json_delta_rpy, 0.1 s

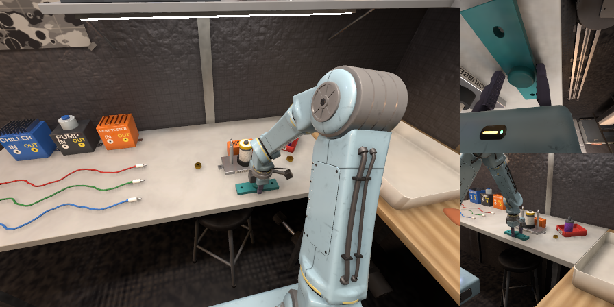R 469 -40 856, 0 0 -100, -100 3 0, 54. Base. Head -12 40. Camera 23 166 1425, 75 -16 -64, -21 -98 0

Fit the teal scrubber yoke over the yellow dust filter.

{"arm": {"position": {"x": 0.0, "y": 0.0, "z": 5.5}, "grip": 0.24}}
